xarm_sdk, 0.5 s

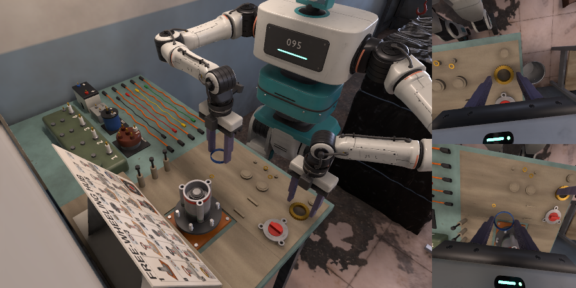R 432 -43 977, -1 0 -100, 10 100 -1, 58. L 338 222 849, 0 0 -100, 9 100 0, 71. Base. Camera 919 358 1602, -56 -47 -68, -65 76 1
right.set_servo_cartesian([432.0, -42.7, 977.3, -179.7, -0.5, 174.5])
right.set_gripper_position(383)
left.set_servo_cartesian([337.7, 222.0, 849.0, 179.8, 0.1, 174.7])
left.set_gripper_position(469)
base.move(0.0, 0.0, 0.0)

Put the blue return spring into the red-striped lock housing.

right.set_servo_cartesian([540.8, -16.0, 1005.7, -179.8, 0.1, 174.4])
right.set_gripper_position(314)
left.set_gripper_position(465)
